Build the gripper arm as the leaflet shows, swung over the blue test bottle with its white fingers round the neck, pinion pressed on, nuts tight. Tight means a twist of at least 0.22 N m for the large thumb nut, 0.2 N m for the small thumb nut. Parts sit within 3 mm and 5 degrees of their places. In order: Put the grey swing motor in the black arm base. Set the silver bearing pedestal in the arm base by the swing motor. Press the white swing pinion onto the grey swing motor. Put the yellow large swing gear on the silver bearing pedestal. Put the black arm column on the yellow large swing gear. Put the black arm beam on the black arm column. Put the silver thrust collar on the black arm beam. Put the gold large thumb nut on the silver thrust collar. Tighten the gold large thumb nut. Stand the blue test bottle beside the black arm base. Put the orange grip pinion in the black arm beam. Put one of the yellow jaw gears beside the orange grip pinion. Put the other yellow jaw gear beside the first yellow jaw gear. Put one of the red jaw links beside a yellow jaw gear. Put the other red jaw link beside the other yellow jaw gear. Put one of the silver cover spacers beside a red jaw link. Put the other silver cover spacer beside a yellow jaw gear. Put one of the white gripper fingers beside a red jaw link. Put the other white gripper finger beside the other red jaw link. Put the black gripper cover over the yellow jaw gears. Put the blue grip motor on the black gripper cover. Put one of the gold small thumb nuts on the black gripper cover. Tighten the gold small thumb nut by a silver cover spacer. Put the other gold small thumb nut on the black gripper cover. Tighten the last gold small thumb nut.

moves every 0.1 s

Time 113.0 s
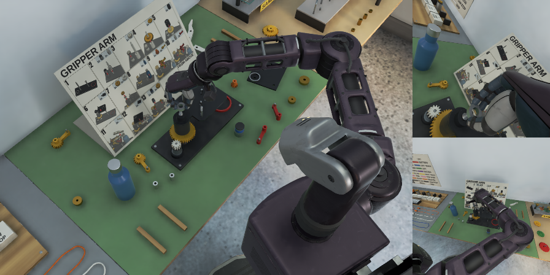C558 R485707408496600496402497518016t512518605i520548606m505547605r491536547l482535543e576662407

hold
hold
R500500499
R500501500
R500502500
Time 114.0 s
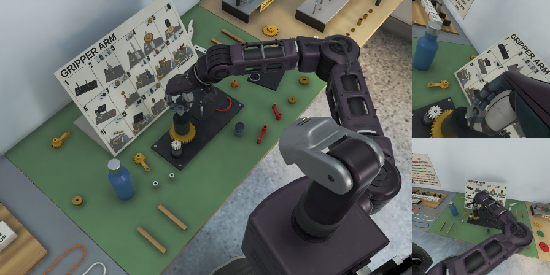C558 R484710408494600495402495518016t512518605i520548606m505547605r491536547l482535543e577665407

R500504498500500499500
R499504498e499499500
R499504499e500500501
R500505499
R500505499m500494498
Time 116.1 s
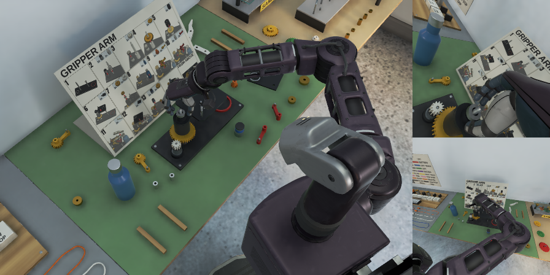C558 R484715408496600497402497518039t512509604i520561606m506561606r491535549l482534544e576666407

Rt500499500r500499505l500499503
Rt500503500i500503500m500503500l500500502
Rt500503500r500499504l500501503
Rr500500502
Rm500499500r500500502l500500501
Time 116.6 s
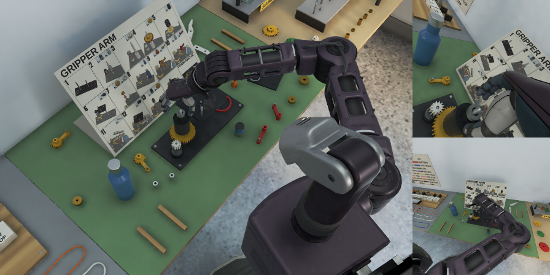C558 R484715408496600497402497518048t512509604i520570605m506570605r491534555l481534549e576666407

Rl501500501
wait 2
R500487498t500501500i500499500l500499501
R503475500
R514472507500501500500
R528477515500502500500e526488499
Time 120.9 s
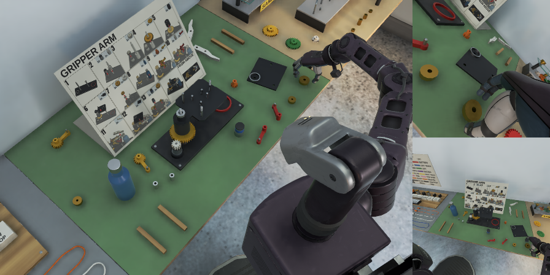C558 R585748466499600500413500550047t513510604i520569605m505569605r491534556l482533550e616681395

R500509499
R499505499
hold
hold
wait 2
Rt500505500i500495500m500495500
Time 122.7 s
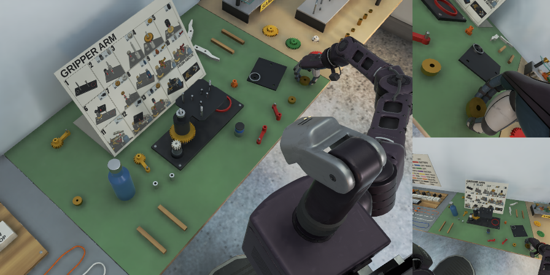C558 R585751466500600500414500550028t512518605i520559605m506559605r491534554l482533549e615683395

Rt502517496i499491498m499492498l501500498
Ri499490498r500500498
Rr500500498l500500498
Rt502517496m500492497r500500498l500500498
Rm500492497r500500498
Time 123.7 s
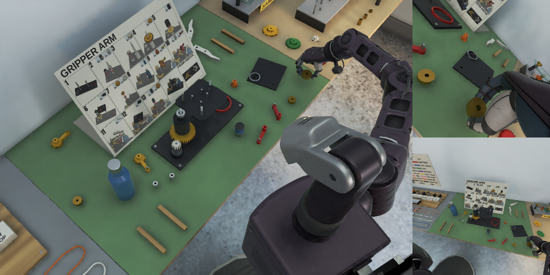C558 R585741466500600500413500550027t513518604i519559605m505558605r492534548l482534544e619678394

R499446499r500501499l500501499e511475497
R499444499
R497445497500499500500
R493446495500498500500
R482453488499497500500
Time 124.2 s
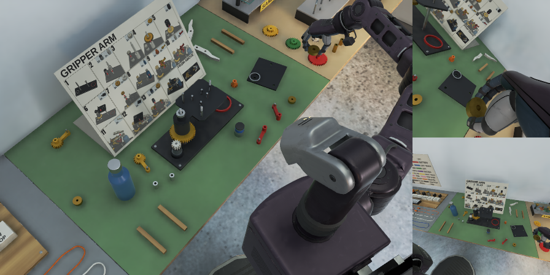C558 R584712465500600501413499549027t513518604i519559605m505558605r492535548l482535543e624667392

R469463481499496500500
R459478475500496500500m500492497r500501499
R454491472500496500500
R452498471500495500500e496496502
R451499471500495501500e493494505
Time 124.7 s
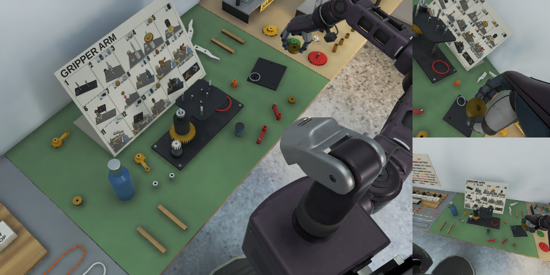C558 R563702453501600500410500543027t513518604i519559605m505558605r492536547l482535543e624663392

R451499471500495501500e490496507
R453499471499494501500
R452499471499494501500
R451500470500495500500
R452500470500495500500
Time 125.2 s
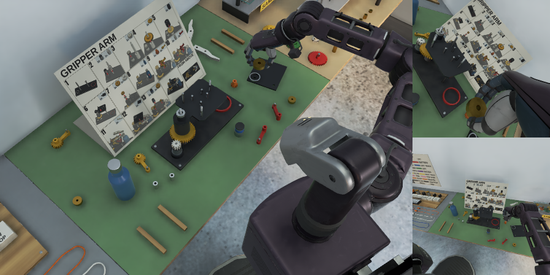C558 R537702438500600500406500534027t513518604i519559605m505558605r492536547l482535543e616662397

R452499471500494501500
R452499471500494501500e471496513
R453499471500495500500e469494512
R452499470500496500500e466493511
R452499470500496500500
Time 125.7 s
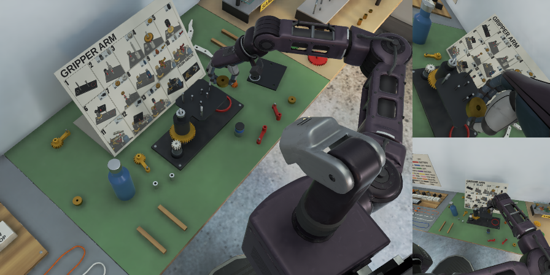C558 R511702423500600500403500525027t513518604i519559605m505558605r492536547l482535543e599659404

R453499471500496501500
R455500472500496501500t501519495
R460501475500497500500
R466503479500498500500
R478507485
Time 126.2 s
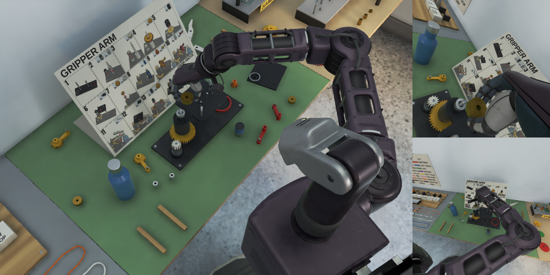C558 R489703410500600499402500519027t512518604i519559605m505558605r492536547l482535543e579659407

R488510492
R496508496e496500500
Re500498500
hold
hold
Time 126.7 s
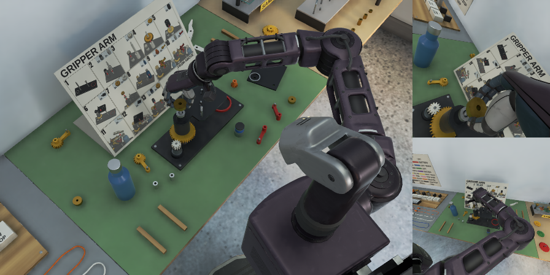C558 R486706408499600499402499518027t512518604i519559605m505558605r492536547l482535543e576659407

R499501499
R499502499499499501500
R500502499
R501502499499500500500
R500503498
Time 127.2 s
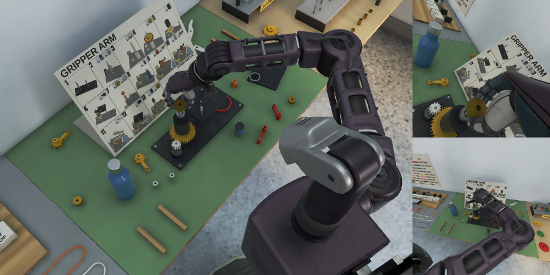C558 R486707408499600498402499518027t512518604i519559605m505558605r492536547l482535543e576660407

R499503498
R499503498
R500503499
R500503499
R500503499
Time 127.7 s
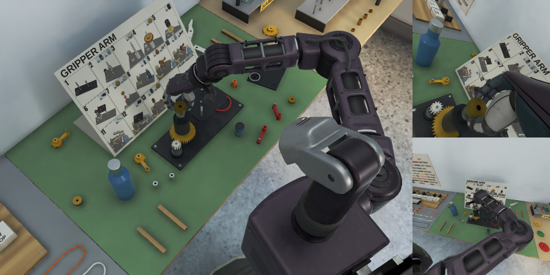C558 R486709408499600498402499518027t512518604i519559605m505558605r492536547l482535543e576662407

hold
hold
R500499498500500500500
hold
hold
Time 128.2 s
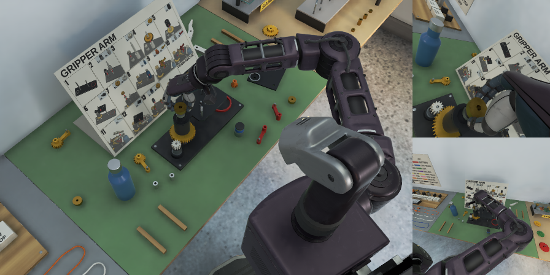C558 R486710408499600498402499518027t512518604i519559605m505558605r492536547l482535543e576662407

hold
hold
R500499498
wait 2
R500502498
R500504498
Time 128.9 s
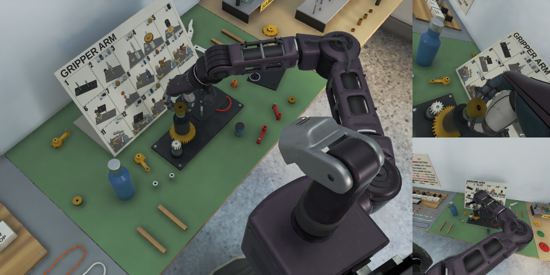C558 R486710407499600498402499518027t511519604i519559605m505558605r492536547l482535543e576662407

hold
hold
hold
R500499498500507500500t504518495
R500499498500515500500t504517496i499491498
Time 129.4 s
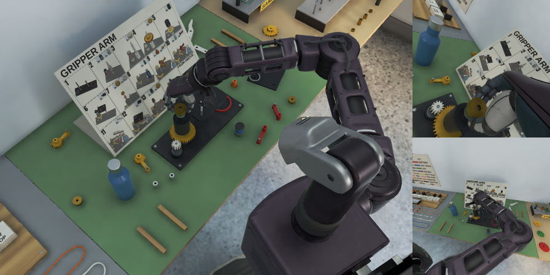C558 R486711408499600498402499522027t511519604i519559605m505559605r492536547l482535543e576662407

R500500498500524500500
R500500498500532499500t503515496m500492497
R500499498500541499500m500492498e483496499
R500499497500547500500t503514497e472482496
R500499497500550500500e462466491
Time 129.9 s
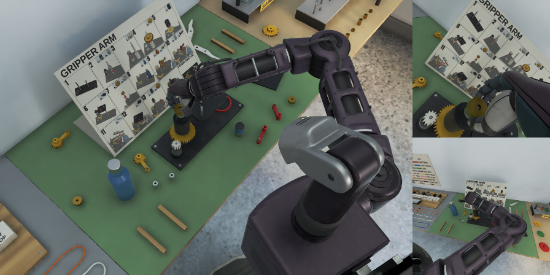C558 R486711408498600498434500575027t512519604i520560605m505559605r492536547l482535543e568659407

R499499497500551499500e452455483
R499499497501551499500e448455476
R500499498501550499500e448458469
R500499498501545499500t503513497e453467467
R500498498501536500500e463478471
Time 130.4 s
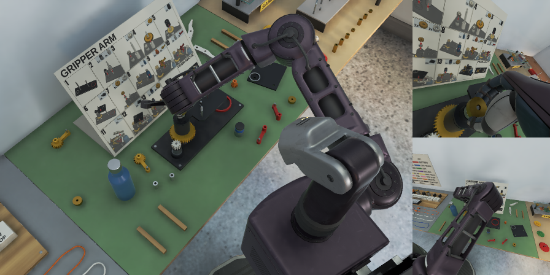C558 R486711408497600501516500599027t512519604i520560605m505559606r492536547l482535543e544638394

R499498498501522500500
hold
hold
R500499498500497500500t502510498i500493499m500494498e500494497
R500499498500492500500t501504500i500498500m500498500e503491497
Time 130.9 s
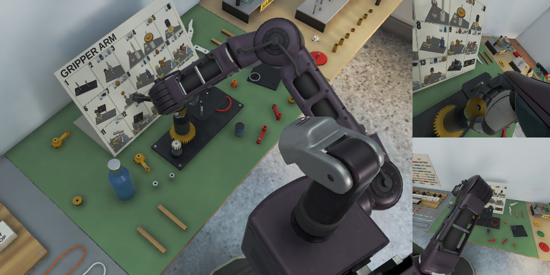C558 R486711408498600502533499594028t513519604i520560605m505559606r492536547l482535543e538635390

R499499498500483500500t500499500i500501500m500501500
R499499499500473500500t499497500i499503500m500503500
R500499499499462500500t499496500i500504500m500504500
R500500499499454500500e541508524
R500499499500450501500i500501500m500503500
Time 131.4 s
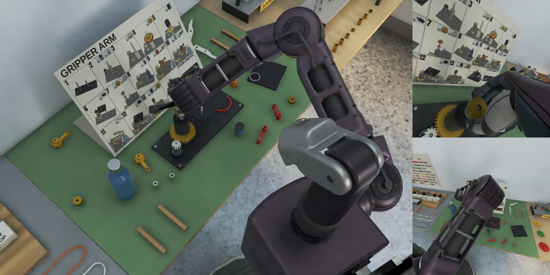C558 R485711407498600499477500597036t513515605i520565606m505563606r492536547l482535543e550634395

R501500500500450501500m500501500r500498502l500499502
R500500499500450500500r500498505l500499503e536505511
R500500499500452500500m500500499r500500504l501498503e532510510
R500499500500458501500r500500503l501499504
R500499500499464501500
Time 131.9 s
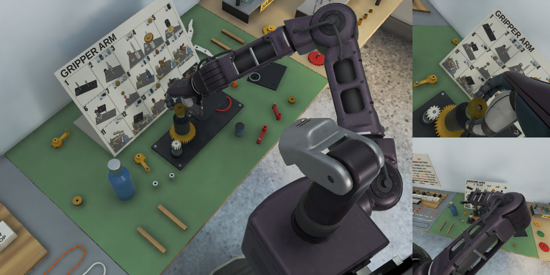C558 R486711407499600498411500545037t512514605i520564606m505565605r492535551l482533547e568638402

R499499500500467501500r500500502l500500503
R499499500500467501500r500500502
R500500500500466500500
R500500500500464500500m500499500r500500502l500500501
R499500499500459500500e492535505
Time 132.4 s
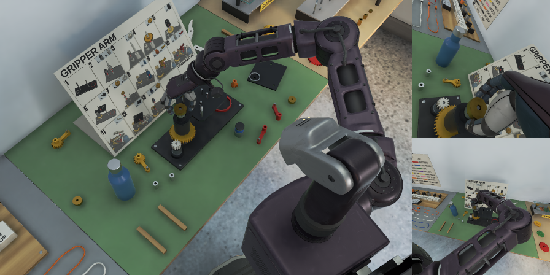C558 R486711408500600497401500484037t512514605i520564606m505565605r492534554l482533550e572652406

R499500498500454500500
R499500498500456501500r500499501
R499500498500462501500
R500500498501477500500
hold
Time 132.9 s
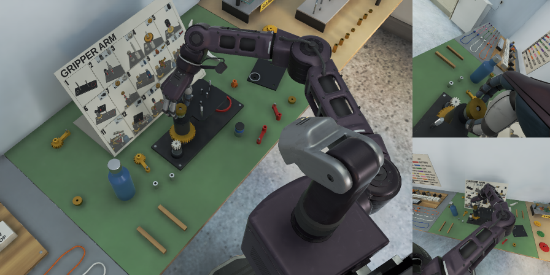C558 R485711407501600497434499425037t512514605i520564606m505564605r492533556l482533550e560663405

hold
R500499499500500500500
hold
R499500499
hold
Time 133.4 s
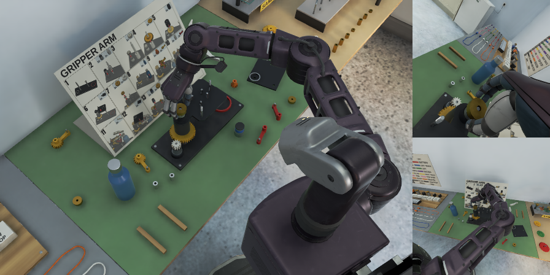C558 R486711407501600497435499424037t512514605i520564606m505564605r492533556l482533550e560663405

R500500499502500501500
R500500498503500501500
R501499498502500501500
R500499499
hold
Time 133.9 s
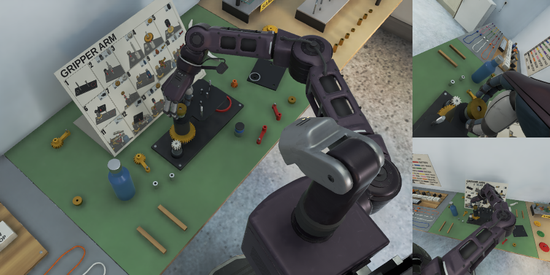C558 R486711407500600500435500424037t512514605i520564606m505564605r492533556l482533550e561663406

hold
R500500498500503500500t500505499i500494499m500496500e504494500
R500499498500507500500m500495500e507494501
R500499499500513500500t500505500i500494500
R500499499500520500500t501500500i500501500m501500500
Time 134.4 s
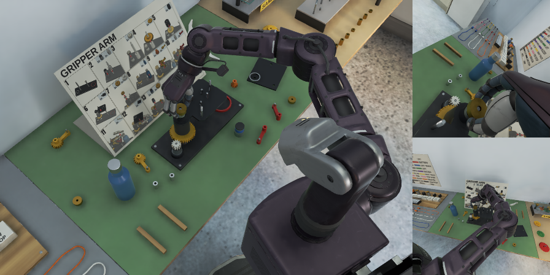C558 R486711407500600500427500432030t512517604i520560605m505561605r492533556l482533550e563661406

R500499499501531500500t501505499i500498499m500498499r500500499l500500499
R500499499501540500500t502511498i499495499m500495498r500500498l500500498e522477501
R500499499500540500500t501513498i499493499m499493498r500500497l501500498e515466497
R499499499500537500500l501500498e503457492
R499499499500535500500i499493499m500492498r500500498l501501498
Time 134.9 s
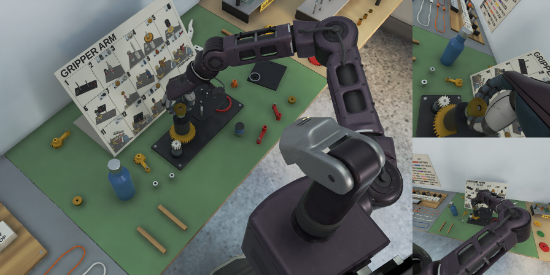C558 R486711407501600500401501490028t512519604i520560605m505561605r492533553l483533548e571647405

R500499499500533500500t501512497r500500498
R501499499500532500500r500500498l500500498e488471488
R501500499500531500500t501508499i500495499m499495499r500500498l500500498e496496498
R500500499500536500500t501508498m499493498r500500498e495509503
R500499500500545500500t501510498i499493499r500500498l500500498
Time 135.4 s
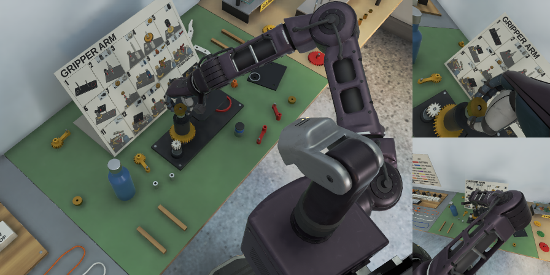C558 R486711407501600500412501548028t512520604i521560606m505561606r492533550l482534545e566637401

R500499499500552500500t501511497i499492498m500491497e472500494
R500500499500554500500r499501498l500501499
R500499499500555500500m500492498l500501499e457495484
R501499499500553499500e454491478
R501499498501549499500e456491475
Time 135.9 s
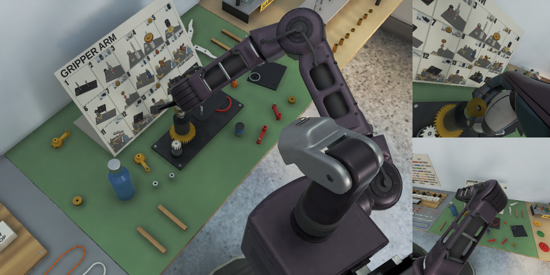C558 R485711408500600499491501600028t513518604i521559605m506560605r491534548l482534543e547635395

R501499498501542499500e463492475
R501499498500530500500t500513497i498494499r500501499l500501499
R501499498500514500500
R501499498
hold
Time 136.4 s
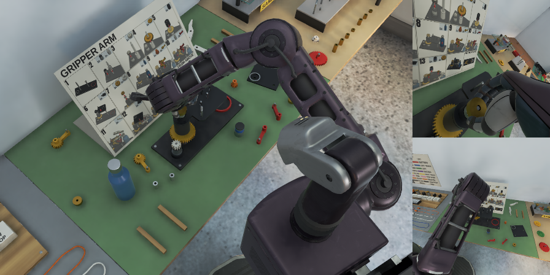C558 R485711408500600500535500594028t513519604i520559606m506560605r492535547l482535542e537634388

hold
R501499498500496500500t500506499i500497499m500497499r500501500
R501499498500491500500t500499500i500499500m500499500r500499500e505495501
R501499498499482500500t500498500i500502500m500502500r500499500
R501499499499472500500t499496500i500504500m500504500r500499500
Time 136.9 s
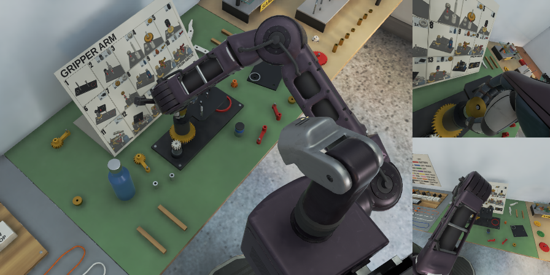C558 R486711407501600500517500598032t514517604i520562606m506562606r492534547l482535542e539632389

R500500499499461501500r500501500
R499500499500454501500t499499500e542511526
R500500499500450501500t499500500r500500502l500500502
R501500500500449501500r500499505l500499503
R500499498500449500500r500499504l501498505
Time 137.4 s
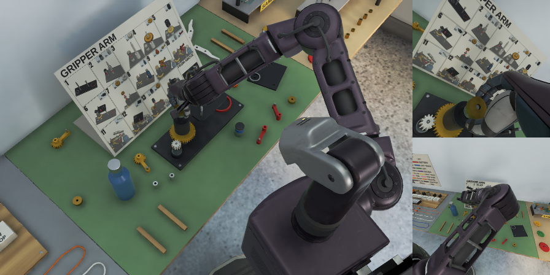C558 R486711408501600500436500577036t513515604i520564606m506565606r492534550l482535545e558636399

R499499498500450500500r500501504l501497504
R499499499499456501500t500499500r500500504l500499504e520501504
R500499499499462501500
R499498499500465501500l500500502e513514507
R499499500500466501500r500500501
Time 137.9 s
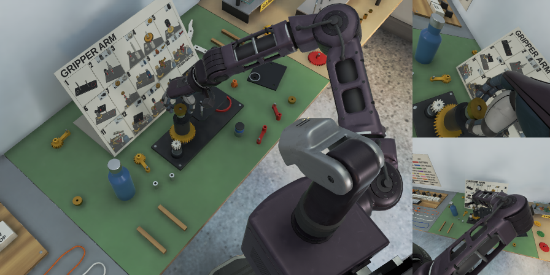C558 R486711407501600500401501514037t513514604i520564606m506565606r492534555l482533550e569639402

R500500500500466501500
R500500499500465501500r500500501
R499500499500459500500
R499500499501454500500
R499500498500456501500e473523499
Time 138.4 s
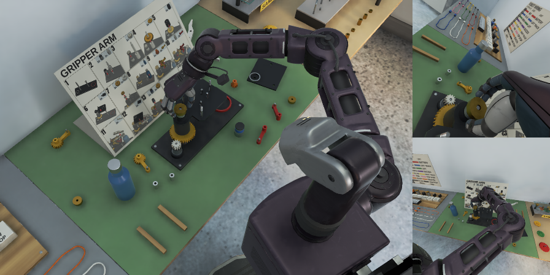C558 R486711408500600500417500444037t513514604i520564606m506565606r492534556l482533550e568659407

R500500498500463501500
R500500498500478500500
hold
hold
R500499499
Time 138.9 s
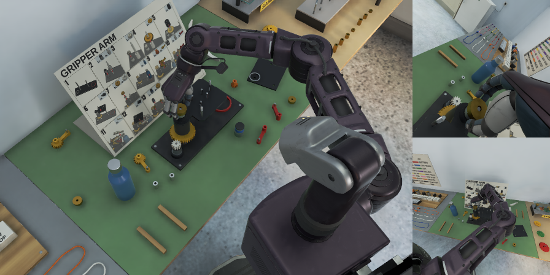C558 R486711407500600499435499424037t513514604i520564606m506565606r492534556l482533550e561663406

R499499499501500500500
hold
R500500499500502500500t500505500i500494500m499494500
R500500499500505500500
R500500499501510500500i500494500m500494500
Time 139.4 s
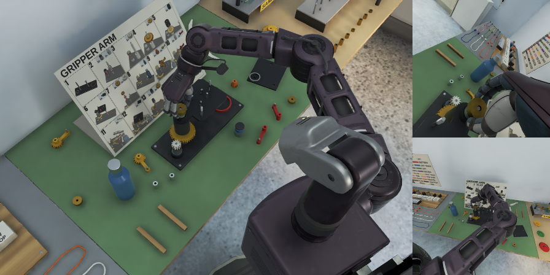C558 R486711407500600500431500428030t513517604i520560606m505561606r492534556l482533550e562662406

R500499499501516500500t500501500i499498499m500498499
R500499499500526500500t501506499i499497499m500496498r500500499l500500499e520486502
R500499500500536500500t501511498i499495499m500494498r500500497l501500498
R500499499500540500500t502513497i499493499m500493498
R500499499500539500500l501500498e509463495
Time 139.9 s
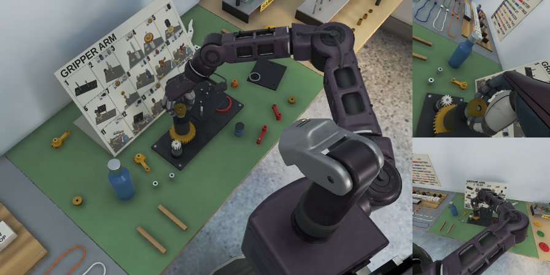C558 R486711407500600500403501476028t513519604i520559605m506561606r492534553l483533548e571654406

R499499499500537500500i499492498m499491497r500500498l501500498
R500499499500535500500r500500498
R501499499500533500500r500500498l500500498e490467488
R501499499500531500500t500512498m500492498r500500498l500500498e495490496
R501499499500534500500e498509503
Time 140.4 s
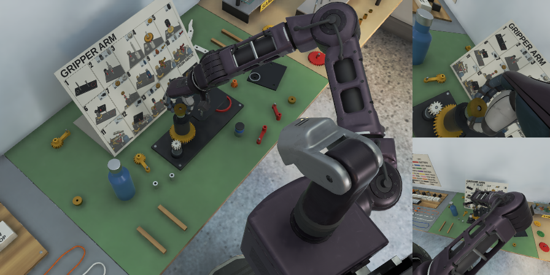C558 R485711407500600499407501537028t512519604i520559605m505560606r492534550l483533545e568637402

R501499499500542500500r500500498l500501498
R501499499501550500500
R500499499501554499500
R500499499500554499500m499491497r499501499l500501499e459495487
R501500499500553499500e454487479
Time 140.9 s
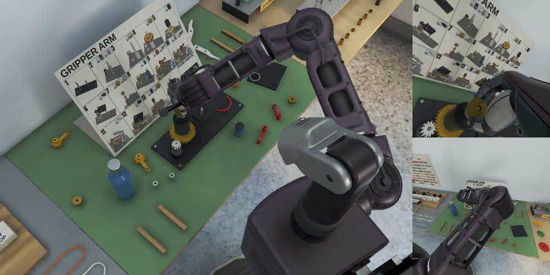C558 R485711408500600499472501596028t513519604i521559605m505560606r492534548l482534543e555639399

R501499498501552499500e451482471
R501499498501546499500e456485470
R501499498500537499500r500501499l500501500e466490474
R501499498500521499500
hold
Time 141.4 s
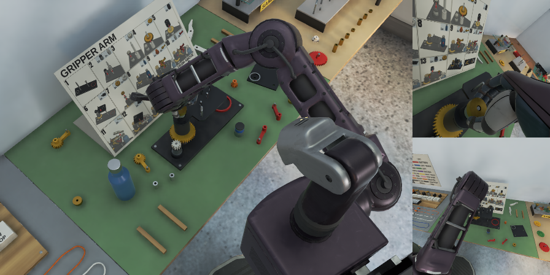C558 R485711408500600500535500594028t513519605i521559605m505560605r491535547l482535543e536633387

hold
R501499498500496500500t500509498i499495499m500495498
R501499498500491500500t500503500i500499500m500498500
R501499498500482500500t500499500i500501500m500501500
R501499498500472500500t499497500i500503500m500504500e518490506
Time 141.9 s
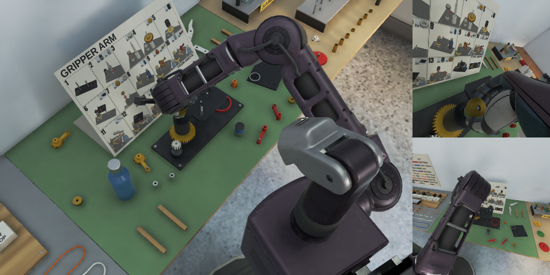C558 R485711407500600500517500599030t514517605i521561606m505561606r491535547l482535543e538632388

R501500498499462500500t499496500i500504500m500504500e531500518
R500500498499454500500m500503500e546518533
R500500500500450501500e550523532
R500499500500449501500
R500499498500450500500r500498502l500500502
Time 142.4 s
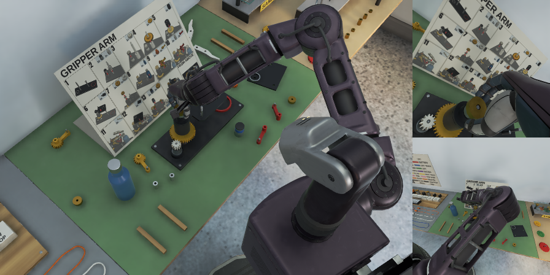C558 R486711407501600500436501577037t513514605i521564606m505564606r491535547l482535543e559637400

R500499498500451500500t499500500r500499505l500498504e531504508
R500500499499455501500i499500500r500499504l501497504
R499499500499461501500l501498504
R499499500500464501500r500500502
R499499500500466501500
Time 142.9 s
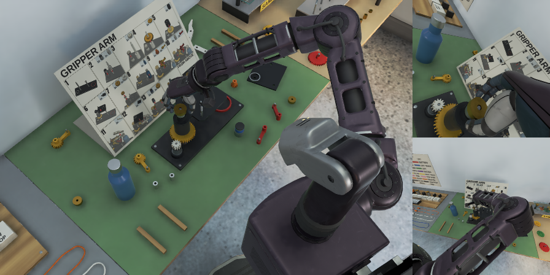C558 R486711407501600500401501512037t513514605i520564606m505565606r492534553l482533548e570640403

R499499500500465501500t500501500r500500502l500500501
R500500499500463501500r500500502l500500501
R500500499500457500500l500500501
R499500499500454500500
R499500498500457501500r500500501e473520498
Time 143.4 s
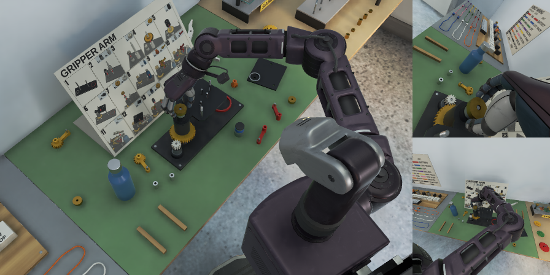C558 R486711408500600499419500442037t513515605i520564606m505565606r492534555l482533550e568660407

R499500498500466501500
R500499498501482500500
hold
R500499499501499500500
hold
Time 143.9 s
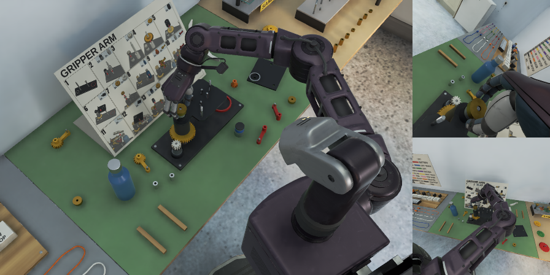C558 R486711407500600500435500424037t513515605i520564606m505565606r492534555l482533550e561663406

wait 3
R500500499
hold
hold
R500499499500503500500t500503500i500497500m500497500
R500499499500507500500t500506500i500494500m500494500
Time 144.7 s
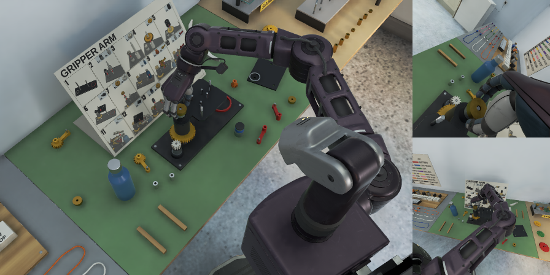C558 R486711407500600500433500425036t513515605i520563606m505564606r492534555l482533550e561663406

R500500499500513500500
R499500499500520500500t500506500i500494500m500494500
R500500499500531499500t501505499i500498499m500498499e522485502
R500500499500540500500t501510498i499496499m500495498r500500498l500500499
R500499499500542500500t502515496i499494498m500493497l501500498e517465497
